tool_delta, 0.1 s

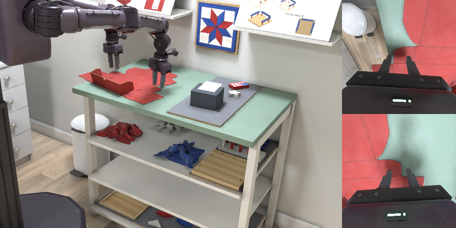R -34 692 1821, -6 100 6, 71 9 -70, 40. L -275 690 2056, 6 100 -6, 71 -9 -70, 40. Base. Camera 730, 2 42 91, 100 -4 0

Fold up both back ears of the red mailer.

R501494521500500498500 L495496521500500498500 B500500500
